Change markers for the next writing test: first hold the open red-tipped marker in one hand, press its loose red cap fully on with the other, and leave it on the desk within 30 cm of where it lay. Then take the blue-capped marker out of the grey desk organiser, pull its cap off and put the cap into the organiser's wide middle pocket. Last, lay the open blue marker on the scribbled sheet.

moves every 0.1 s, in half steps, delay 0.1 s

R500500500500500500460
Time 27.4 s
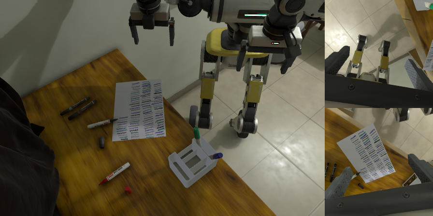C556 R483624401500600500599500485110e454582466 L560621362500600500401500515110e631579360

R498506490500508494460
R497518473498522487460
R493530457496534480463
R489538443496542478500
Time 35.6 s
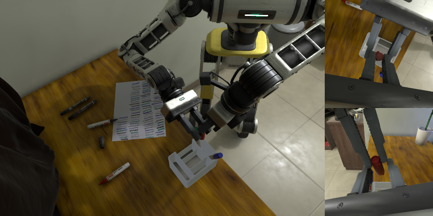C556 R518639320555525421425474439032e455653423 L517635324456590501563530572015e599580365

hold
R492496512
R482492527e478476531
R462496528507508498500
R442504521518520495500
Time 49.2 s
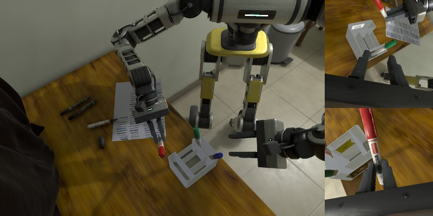C556 R481667328518573434402514488014e450646430 L536646314434571525504470595037e619597353

R431522476535552494500 L493546499489492467500
R433522476536552492500 L493526499494494479500
R435522477534552492500
R435522477532550494500
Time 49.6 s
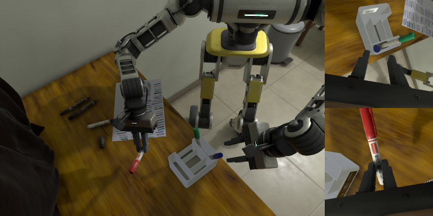C556 R467671322501588452406517530014e454646416 L535653313446582520495474596037e613595354

R436524478532546494500
R439528478531544492500
R445530478527542494500
R454532483524536497500
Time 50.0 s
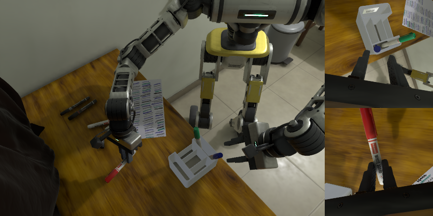C556 R453677317493597476423510563014e461642400 L535653313446582520495474596037e613595354

R464534487521530497500
R475534492514520496500
R487532494506510500500
R493528499501504501500
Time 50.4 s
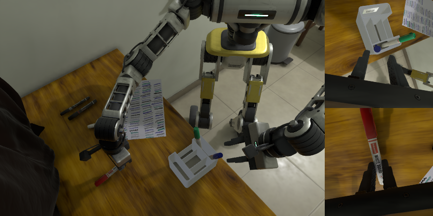C556 R448684315492599488435504576014e467639392 L535653313446581520495473596037e613595354

R499524499
R500518500
R500510500500500500526
hold
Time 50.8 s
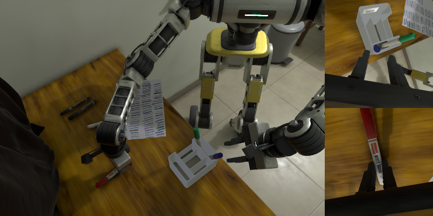C556 R448688315492599489435503576031e468640392 L535653313445581520495473596037e613595354

hold
hold
hold
R500500500
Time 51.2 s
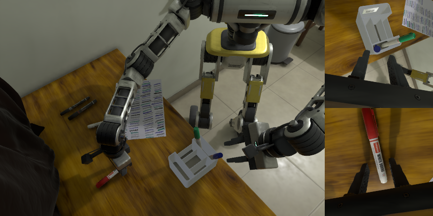C556 R448688315492599489435503576040e468640392 L535653313445581520495473596037e613595354

hold
R501484501
R503464505
R503454505
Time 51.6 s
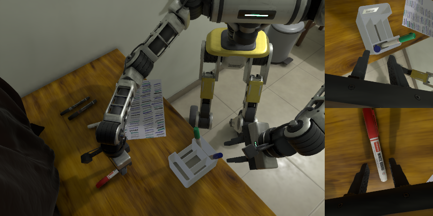C556 R448685316492599488435503576040e467639392 L535653313446581520495473596037e613595354

R503458505
R503472503
hold
hold
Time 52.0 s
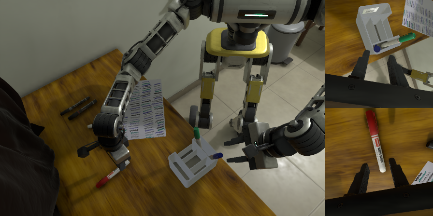C556 R448678316492599488435503576040e466637392 L535653313445581520495473596037e613595354

hold
R500500500 L486522504501502499500
L472544505503502500500
L468552506
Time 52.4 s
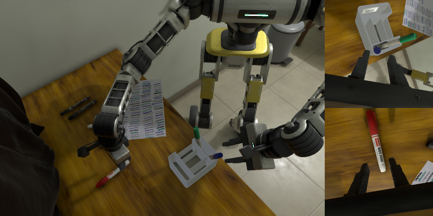C556 R448678316492599488435503576040e466637392 L532657314446581521496472596037e610599354

L473542506501500501500
L483526507
L492512503500500500464
hold
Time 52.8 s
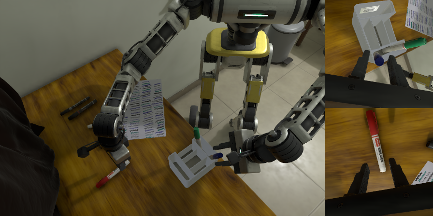C556 R448678316492599488435503576040e466637392 L528664315446581522496472596019e606603354

hold
hold
R500496500500500497500 L500496500
R506476502498508487500 L499478501
R513450506496518475500 L496456504
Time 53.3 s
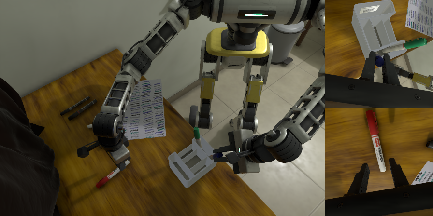C556 R449678316494599488436505577040e465636392 L528663315446581522496472596015e606602354

R521426513495526466500 L495438509
R528412520495530461500 L494430510
R534406522494532455500 L494426510
R537404522493534451500e477482520 L489426509499502501500
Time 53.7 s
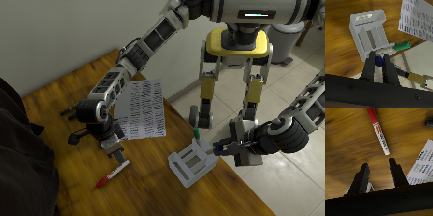C556 R454661320517597483456522587040e462632394 L527649317446581522496472596015e607594356

R540404522491536450500e467480535 L466424508492504512500
R541404523493538448500e462480543 L440424511485506526500
R545406521493538448500e462486552 L421426511477508538500
R548408518494536449500e469494550 L413428508474512544500
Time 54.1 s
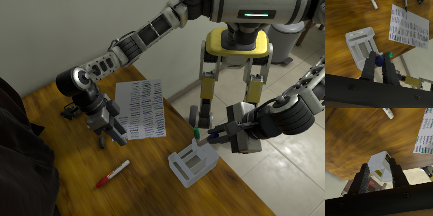C556 R462640325545584469493537592040e454629403 L517633319436575517503480598015e605589358

R552416514494534452500 L411432507472512547500
R553428507493530457500 L415438508473512546500
R549454496493526462500 L432446507476510540500
R540478488495522469500 L451458504479508532500
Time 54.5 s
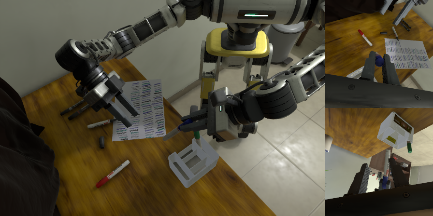C556 R473623327561564453529538588040e451631411 L499618320416553511515504599015e602592359

R525494490497512482500 L475478502488504519500
L492492501496500507500
hold
R499500499500500500500
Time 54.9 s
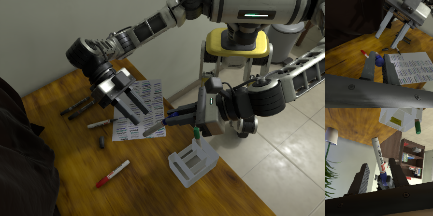C556 R478621326564556447540535585040e451634412 L494614321411544509516513598015e601593358

hold
R503502497
R516512485
R529522473
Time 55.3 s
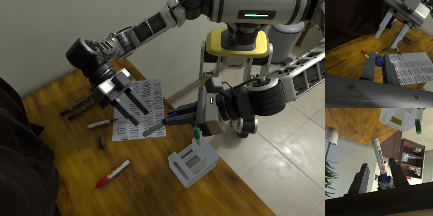C556 R479622324564556447540535585040e452634411 L494614321411544509516513598015e601593358

R535528470
R531524474499500501500
R519516485
R508508491
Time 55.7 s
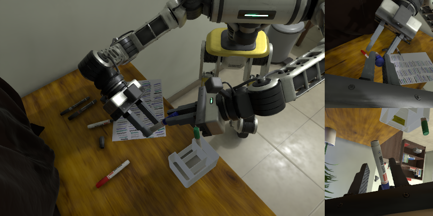C556 R485627319563556447539536585040e454636408 L494614321411544509516513598015e601593358

hold
hold
R500500500500500500460
hold
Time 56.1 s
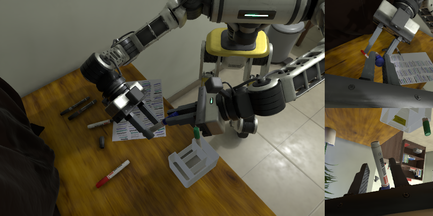C556 R486627318563556447539536585038e454637408 L494614321411544509516513598015e601593358

hold
hold
L502502504
R494502500 L504498504
R492506501 L507494504
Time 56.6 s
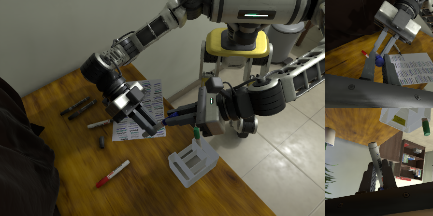C556 R486627319564556447539536585013e454637408 L494614320410544508515514598015e602593358

R487510499 L511490502
R483514498 L516486500
R490510499 L511490502
R492508501 L508490499
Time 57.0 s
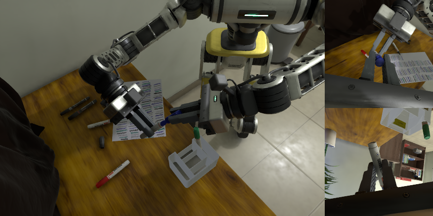C556 R484630319563556447539536585013e454637409 L496612321411544509516513598015e604592358

R486512501 L511486499
R483516501 L514484499
L511488499
R497504500
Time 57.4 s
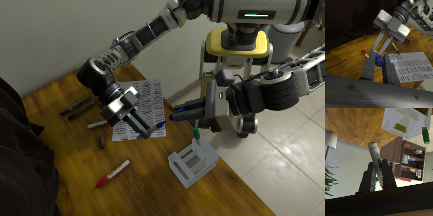C556 R481632319563556447539536585013e453638410 L499609321411544509516513598015e606590358

hold
hold
R485520516508496509500 L515520498491508489500
R471544539516492522500 L534542495481514476500
R464560562519490530500 L541566493474518466500
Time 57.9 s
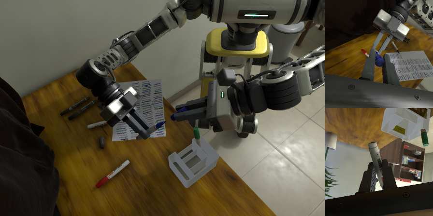C556 R479635321561561450536535587013e452637412 L501612320414549510521517596015e606589358

R462568579523488534500 L542588492468520461500
R463572587527488539500 L538600491466522457500
R465572591530486542500 L533602487463522454500
R467572591530486542500 L526596488465522455500
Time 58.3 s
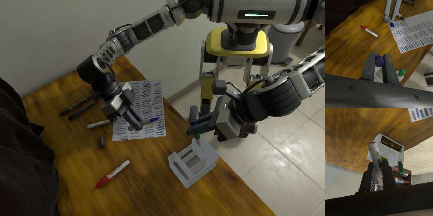C556 R470650338545583467519527594013e447634423 L510631318434575508542529586015e602590359

R467572588530486542500 L518588489468520458500
R471572581528488541500 L511570491471518464500
R475570571526488537500 L504552493475514470500e458520514
R482562551522490530500 L501528496486508482500e473520506
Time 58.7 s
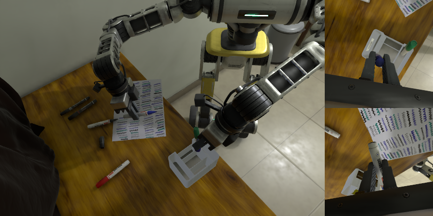C556 R463666356518598489504510599013e444631432 L513648316460591496563531571015e592594362

R488550529517492526500 L499510499
R495528512511494515500
R499508501
hold
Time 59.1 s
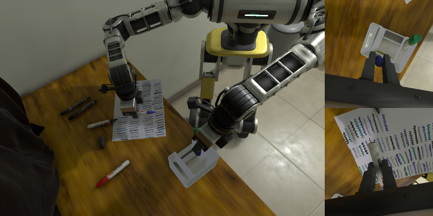C556 R461675362503600500497500600013e445632432 L513651316464593494566530568015e591595363

R500500500
L500502500
L493516499496502499500
L483534498491502495500
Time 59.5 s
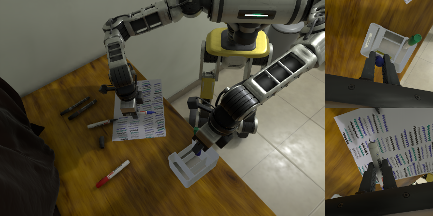C556 R461675362503600500498500600013e445632432 L513652316464593493567531568015e590596363

L479548497491502495500e472538507
L480554498493502496500e478544504
L490558499e490544496
L497560500e494536495
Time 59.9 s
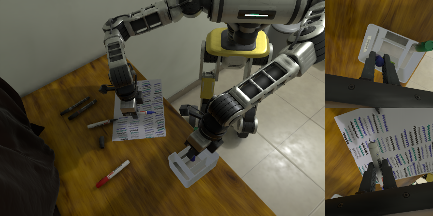C556 R461675362503600500498500600013e445632432 L509664315467594489569532565015e585605364

L500562500e498534496
L500562500
L500554500
R500504500 L500542500
